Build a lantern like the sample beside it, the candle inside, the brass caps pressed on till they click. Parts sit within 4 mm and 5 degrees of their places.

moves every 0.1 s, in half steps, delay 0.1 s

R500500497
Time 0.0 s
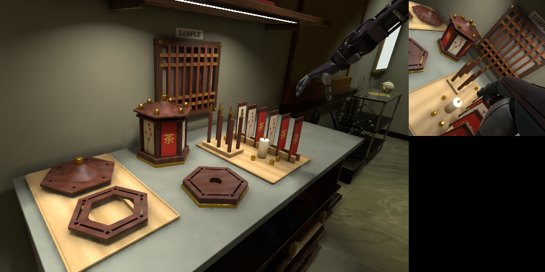C522 R595541451500600500414500551081t513490603i518589604m503590605r489590602l476588586e651448412

hold
Ri501500500r500491501l500498501
Rm501500500r500464495l502480506
Ri502500500m502500500r502446473l505455497
Rr502456456l506448473
Rl503467461
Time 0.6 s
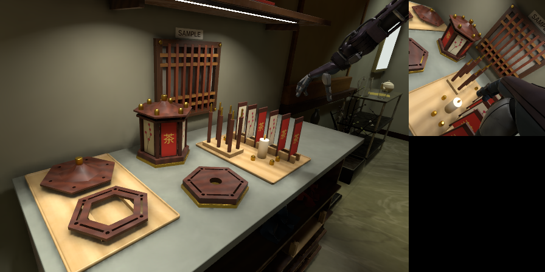C522 R595541451500600500414500551081t513490603i519589604m504590605r489554596l478566591e651448412

Rl502489470
Rl500500486
Rr500501496l501500495
R500498500r500500498l501500498
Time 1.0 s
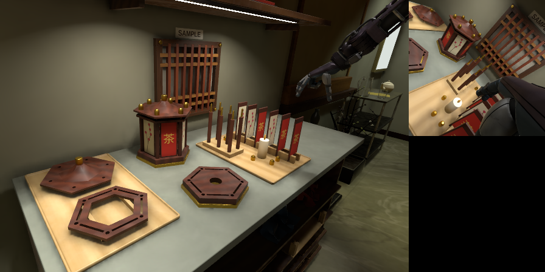C522 R595541451500600500414500551081t513489603i520589604m505590605r491533559l482532553e651448412

R501496506502502504500r500500498l500500499
R507496515506502509500r500500499l500501499
R514498522510504514500
R518502530510506517500
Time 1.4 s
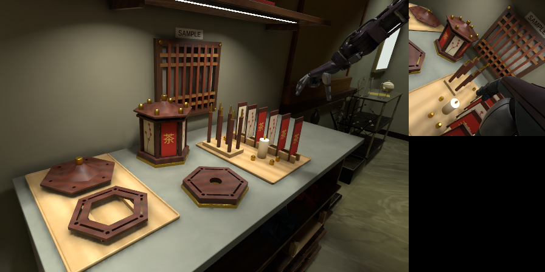C522 R595540452497600502414497552081t513489603i520589604m505590605r491533557l482532551e654450413

R517510531512506518500r500501499e584564530
R512520528512504518500e590586536
R503532517509502516500e583604539
R487542505506500512500e567616540
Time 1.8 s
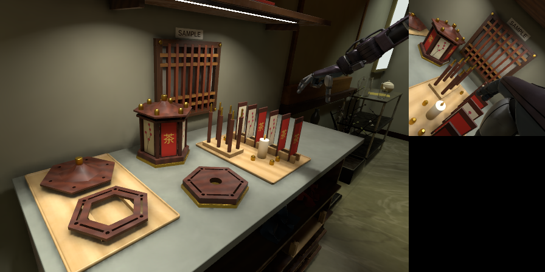C522 R599542459484598510418481554081t513489603i520589604m505590605r491534556l482533550e672463419

R468548490504494508500e546622539
R451548476502488504500e521626539
R437544461500480503500e501620537
R430536451500476500500e481608533
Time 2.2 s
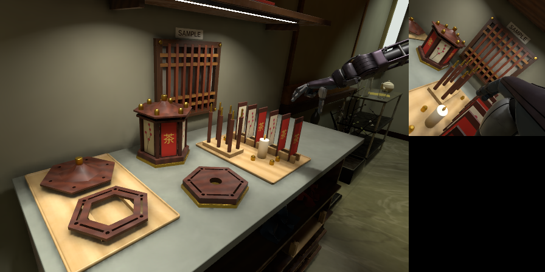C522 R593552459477597512418474550081t513489603i520589604m505590605r491534556l482533550e682488427

R431526449501474498500e470588528
R438516449503474500500
R451506458503480500500
R467502470503486500500
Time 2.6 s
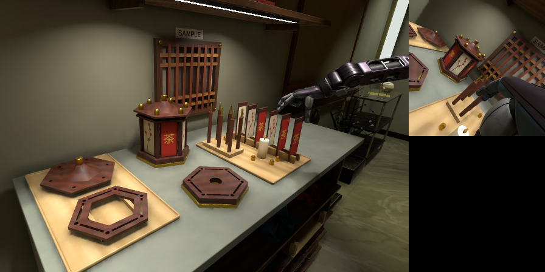C522 R579558448475597508410474534081t513489603i520589604m505590605r491534556l482533550e676508433

R484500484
R496500495500498500500
hold
hold
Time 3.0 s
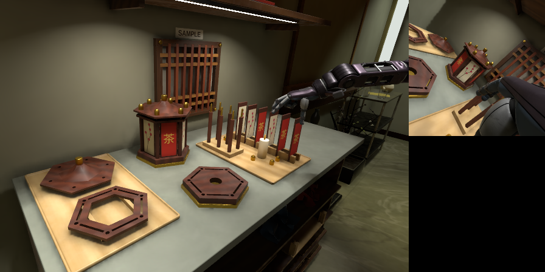C522 R575558445475597508407474528081t513489603i520589604m505590605r491534556l482533550e673512435

hold
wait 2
R498498496
hold
hold
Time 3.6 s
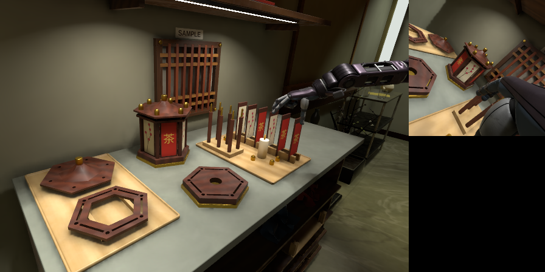C522 R575558445475597507408474528081t513489603i520589604m505590605r491534556l482533550e673512435

R498500499t500501500i500499500m500499500
R497504505500502497500t500512501i500485501m500488500
R492512514498504496500
R487522530499508492500t500514501i500488500m500488500e480520508
R482532543499514487500t500505500m500495500
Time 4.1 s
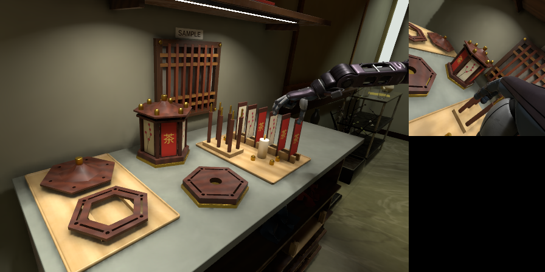C522 R574559446477597507408476529068t513498604i520577606m505580605r491534556l482533550e672514435

R477538554505518482500t500505500i500498500m500495500
R474546562509520477500t500506500i500497500m500498500
R473548567510520475500t501517499i500491500m500493499r500500498l500500499
R474550565506520477500t500505500i500497500m500497500r500500499l500499500
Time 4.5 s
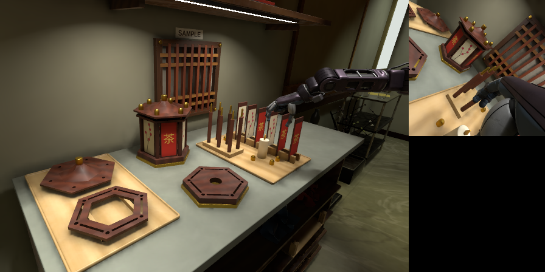C522 R570568458490599511409487540055t513506605i520572605m505574605r491534556l482533550e662523437

R478548556503518482500t500496500i500503500m500499500r500500501
R483542545499514487500i500505500r500500501l500500501
R492532526499510492500
R498526510m500501500
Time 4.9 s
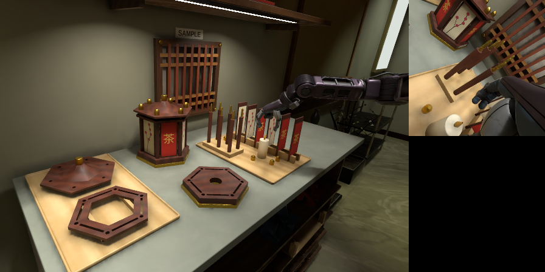C522 R566578470505599512414498551050t513509605i520571605m505571605r491534556l482532550e649531438

R500514500
hold
hold
hold
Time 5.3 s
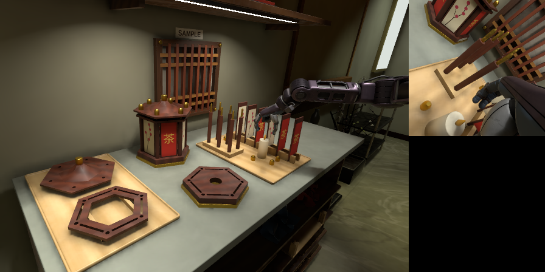C522 R566582472507599512415500553053t513507605i520572605m505572605r491534556l482533550e647533437

R498512499
R498528499t500501500i500499500
R498542499t500507500i500496500m500497500r500500499l501500499
R500548500t500505500i500495500m500495500r501500500l501500500
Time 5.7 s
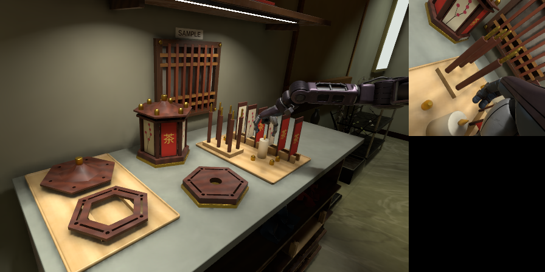C522 R565584472507599512415500553053t513507605i520572605m505572605r491534556l482533550e647534437

R500544497t500505500i500495500m500495500r501500500
R500534497t500504500i500495500m500495500r500500501
R501518498i500495500m500495500r499500500
Rt500504500i500495500m500495500
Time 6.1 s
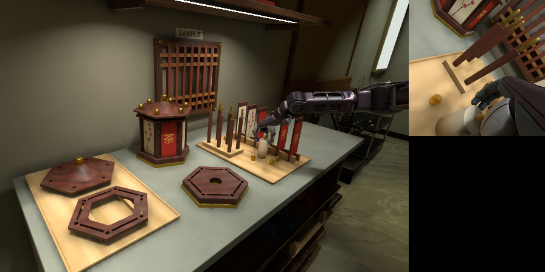C522 R565594472507599512415500553041t513513605i520566605m505567605r492534556l483533550e645538436

Rt500504500i500495500m500495500
Rt500504500i500499500m500495500
Rt500499500m500495500
R500498497t500502500i500498500m500499500
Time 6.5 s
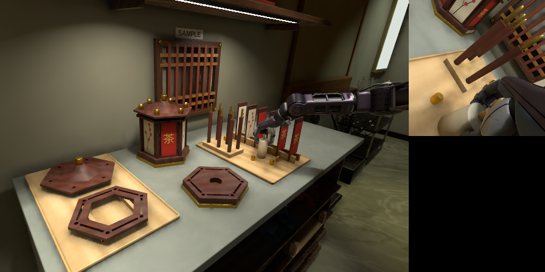C522 R565595472507599512415500553034t513515605i520562606m505561605r491534556l482533550e645538435

R500496497t500511498i499494499m500497499r500500499l500500499
R500486497t501520495i499491498m500494497r500500497l500500498
R499472494t502522495i499490498m500492497
R491460481500502500500t502521495i499488498m500490497l501500498
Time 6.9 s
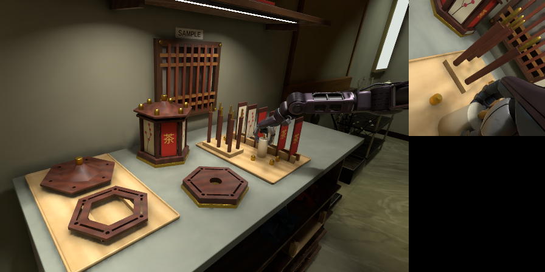C522 R565593472507599512415500553032t512517604i520561605m505560605r491534554l482533549e646538436

R478454465500504500500i499488497r500500498l501500498
R461454444501506498500t502523494i499486497m500489497r500500498
R447458426501508498500r500500498l500500498e460502499
R438468418500510500500i498487497r500500498l500500498
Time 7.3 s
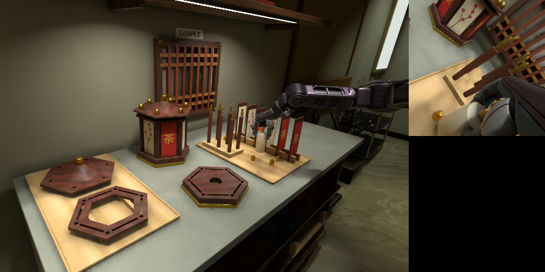C522 R559584464508599512417500556031t512517605i521561606m506559605r492534552l483533547e643537436

R434478417500510500500r500500498
R431488417500510500500e427512486
R428492418500510500500t503523493r500501498l500501498e420494488
R428494418500510500500e416480488
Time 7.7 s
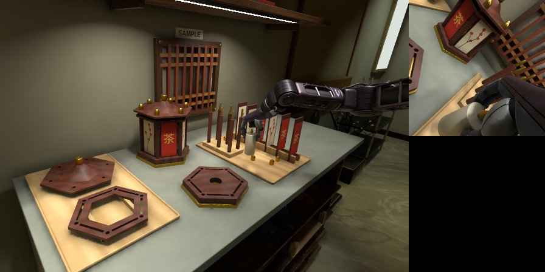C522 R545580447509599511421500562031t512517605i520561606m506559605r492533550l482533545e630539434

R429496416500510500500e412472482
R431498417500510500500e411464477
R430502419500510500500r500501499l500501499e407458469
R431506420500510500500e407460459
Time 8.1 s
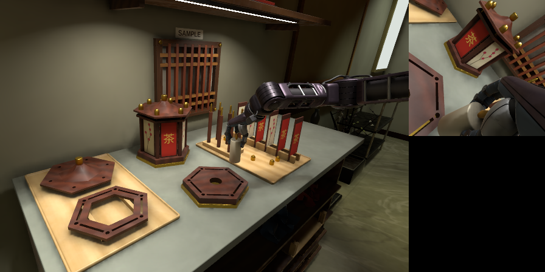C522 R530580430510599511426500568031t513517604i520561606m506559605r492534548l482534543e610534430

R435510422500510500500e411466450
R445516435499508502500e428474452
R462520454e447482460
R481522475500502500500e471490475
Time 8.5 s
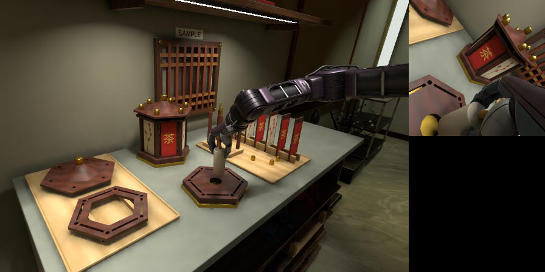C522 R516583415510599510431500572031t513517604i520561606m506559605r492535547l482535543e592526421

R495520489e483496486
R501514496
hold
hold
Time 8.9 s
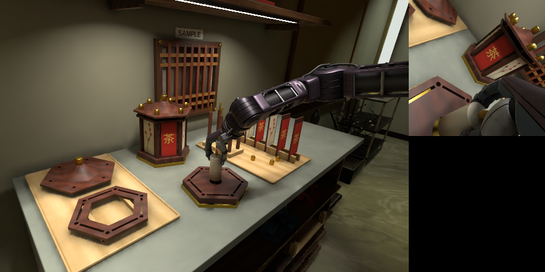C522 R515587413511599510431500573031t513517604i520561606m506559605r492535547l482535543e588525417

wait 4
R502496497
hold
Rt504523494m499489496r500501499
hold
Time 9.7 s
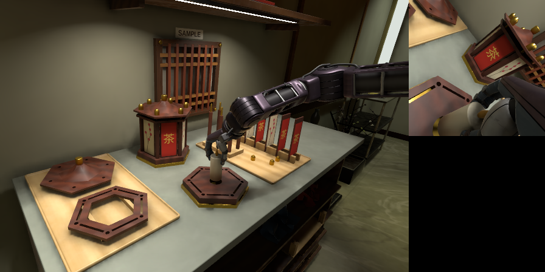C522 R515587413510599510431500573031t513517604i520561606m506559605r492535547l482535543e588525417

hold
R502502497500500503500
R505504496499500504500e505496506
R506504495498500506500e504490508
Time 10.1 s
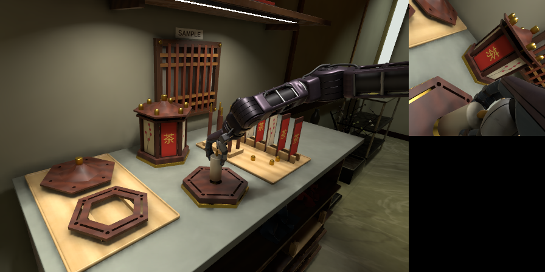C522 R515587413509599510431499573031t515517605i520561606m505559605r492536547l482535543e588525417

R506502495498500506500t501523494m500491497e503490507
R502504497e499490502
R501504498e498494499
R501506498e497496498
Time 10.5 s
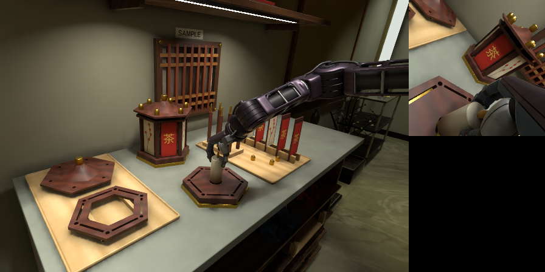C522 R516588413506599509431498573031t514517605i520561606m505559605r492536547l482535543e589523419

R502508497e497496498
R501508496e495498497
R500508497t500523494e493500495
R500508497e500506497
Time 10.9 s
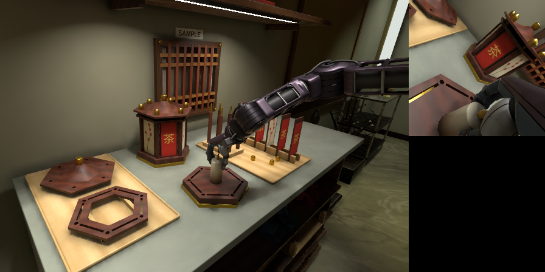C522 R516590413506599508431498573031t514517605i520561606m505559605r492536547l482535543e588523418

R501508498502500501500e501508498
R502510497e501508498
R502510497e495506497
R501508498
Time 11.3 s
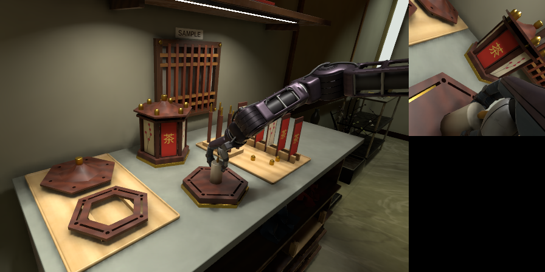C522 R516592413506599509431497573031t512517604i520560606m505559605r492536547l482535543e588524418

R500506497
hold
R501498498
R501498498
hold
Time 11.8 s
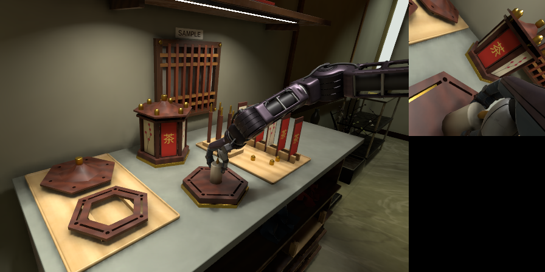C522 R516593413506599509431497573031t512517604i520560606m505559605r492536547l482535543e588524417

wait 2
Rt503523494m500490496
Rt503521495i499489497m500491497
Rt501510499i499495499m500496499
Rt499500500i500501500m500501500
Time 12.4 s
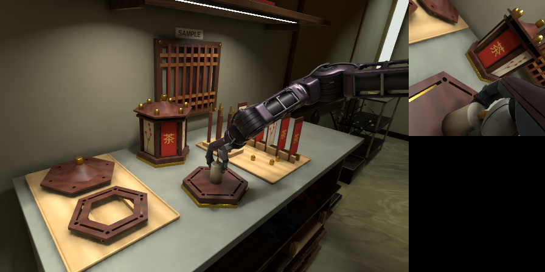C522 R516593413506599509431497573031t512517604i520560606m505559605r492536547l482535543e588524417

Rt500498500i500503500m500503500
Rt500496500i500505500m500505500
Rt500492500i500509500m500509500r500499501l500500501
Rt500494500i500506500r500498505l500498504
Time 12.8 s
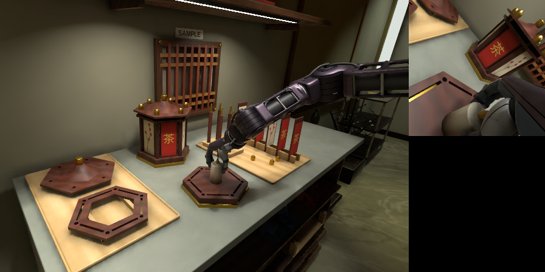C522 R516593413506599509431497573037t512514605i520564606m505562605r492536547l482535543e588524417

Rt501497500r500499504l500499503
Rt501500500m500501500r500499506l501499505
R501488496
R502474497r500499504l501499503
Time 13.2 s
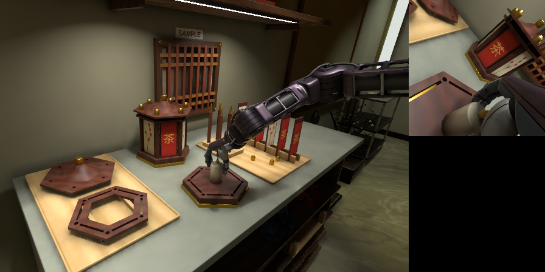C522 R516593413506599509431497573049t512509605i520570606m505569605r492534551l482534546e588524417

R502454497
R500438497t500502500i500498500m500497500l500500501e499448509
R502438504t500508500i500492500m500492500l500500501e499436509
R506448512500502500500t500507499i500497499m500497499e505444511
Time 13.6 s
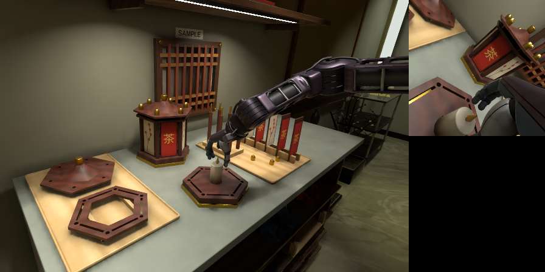C522 R516585413506599509431497573047t513509605i520569606m505569605r492533555l482533549e588518419

R515456535498506499500t500504500i500495500m500495500e516456519
R524454560498508499500t500504500i500495500m500495500e531464529
R529450577500508500500i500496500m500496500e545466537
R532448583499508502500t500504500i500496500m500497500
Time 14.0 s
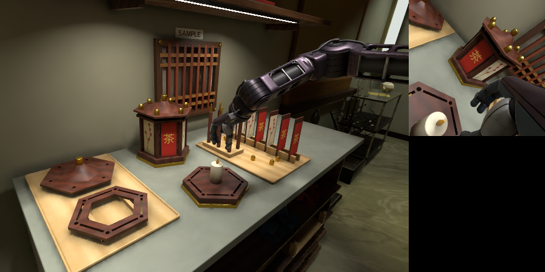C522 R519574421506599508434498575034t513516605i520563605m505562605r492533555l482533550e592508423

R532450586496510502500t500507498i499496499m500496499
R531452588495510504500t500501500i500499500m500499500
R533454589497510505500t500506499i500497499m500497499
R533454592495510507500t500498501i500501501m500501501e549480524
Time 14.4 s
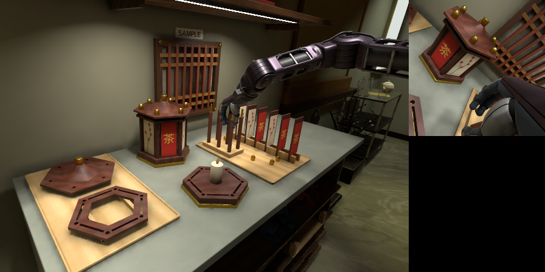C522 R526564439505600505439499579024t513522604i520558605m505557605r492533555l482533550e603503431

R533458592495510507500e544490521
R534464595497510505500
R536478596498512503500m500501500
R536492596499512502500
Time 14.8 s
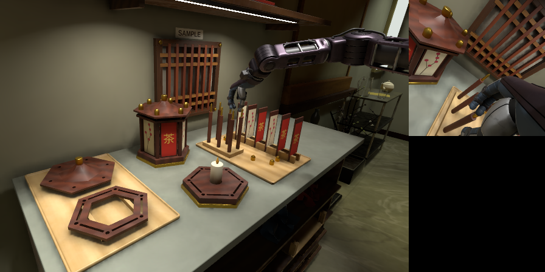C522 R533556459501600501445499584026t513520605i520559606m505558606r492533555l482533550e613501435

R534506587499510502500
R532516573500508500500
R521522547
R511522522
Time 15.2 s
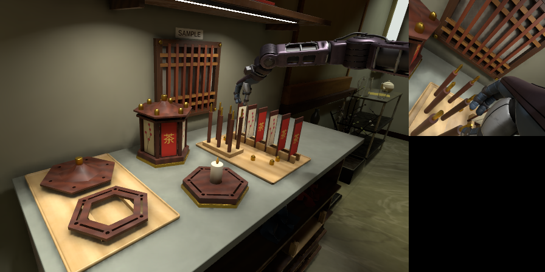C522 R540557478500600500452500588027t513520605i520559606m505559605r492533555l482533550e616504437

R505516503500502500500
hold
hold
R501508496
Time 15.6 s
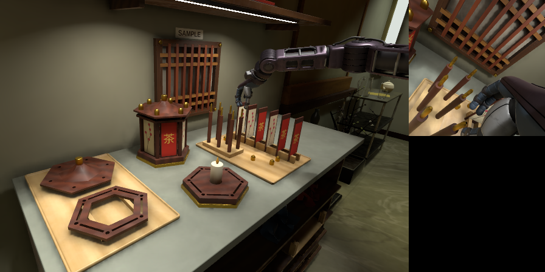C522 R541560482500600499453501588027t513520605i520559606m505559605r492533555l482533550e616506437

R499520494503500500500
R500532493
R500540493t500502500i500498500m500499500
R502544494t500507499i500495499m500497499e494514498
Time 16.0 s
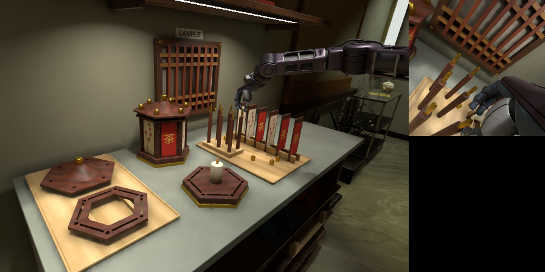C522 R541564481501600500453500588027t513520605i520559606m505559605r492533555l482533550e615508437

R501544496t500505500i500494500m500495500
R501534496t500505500i500494500m500495500
R502524497t500503500i500495500m500496500
R502512497t500504500i500494500m500495500
